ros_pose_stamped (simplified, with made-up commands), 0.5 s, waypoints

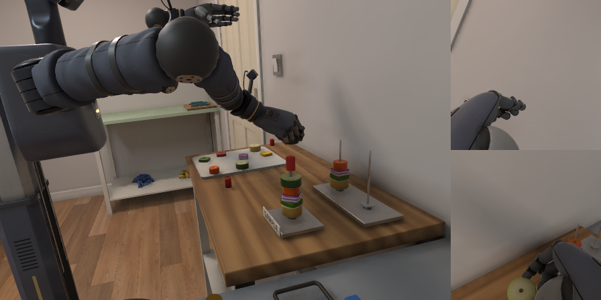R 635 -208 117, 55 36 -76, 57 -82 3, 22, tips 15 20 124, 15 69 125, 6 43 66, -10 41 58, -21 40 53. L 551 17 476, 67 -67 -31, -74 -57 -36, 96, tips 15 12 123, 21 -106 124, 4 -106 125, -13 -107 122, -28 -104 102. Camera 207 -906 324, 30 91 -28, 94 -33 -9
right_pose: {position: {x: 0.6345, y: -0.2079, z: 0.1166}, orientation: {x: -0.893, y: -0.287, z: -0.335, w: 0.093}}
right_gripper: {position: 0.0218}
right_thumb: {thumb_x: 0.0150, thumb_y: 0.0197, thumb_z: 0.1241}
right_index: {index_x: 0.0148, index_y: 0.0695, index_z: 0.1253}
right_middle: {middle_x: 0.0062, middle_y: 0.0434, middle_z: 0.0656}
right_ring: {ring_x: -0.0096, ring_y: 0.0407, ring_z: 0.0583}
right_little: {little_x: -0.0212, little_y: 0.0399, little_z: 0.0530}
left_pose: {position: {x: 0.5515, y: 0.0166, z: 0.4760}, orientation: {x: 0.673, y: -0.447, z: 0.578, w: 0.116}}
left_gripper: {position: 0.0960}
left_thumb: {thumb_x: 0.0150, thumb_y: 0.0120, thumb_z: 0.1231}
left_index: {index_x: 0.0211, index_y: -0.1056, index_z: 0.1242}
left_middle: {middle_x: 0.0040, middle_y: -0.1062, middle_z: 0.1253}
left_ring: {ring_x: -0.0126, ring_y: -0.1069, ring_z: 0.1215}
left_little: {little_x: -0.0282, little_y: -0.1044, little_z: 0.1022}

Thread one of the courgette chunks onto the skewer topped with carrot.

right_pose: {position: {x: 0.6507, y: -0.3215, z: 0.1597}, orientation: {x: -0.892, y: -0.285, z: -0.336, w: 0.096}}
right_gripper: {position: 0.0070}
right_thumb: {thumb_x: 0.0160, thumb_y: 0.0311, thumb_z: 0.1222}
right_index: {index_x: 0.0164, index_y: 0.0594, index_z: 0.1228}
right_middle: {middle_x: 0.0062, middle_y: 0.0444, middle_z: 0.0631}
right_ring: {ring_x: -0.0106, ring_y: 0.0422, ring_z: 0.0560}
right_little: {little_x: -0.0212, little_y: 0.0408, little_z: 0.0513}
left_pose: {position: {x: 0.5515, y: 0.0166, z: 0.4762}, orientation: {x: 0.673, y: -0.447, z: 0.578, w: 0.115}}
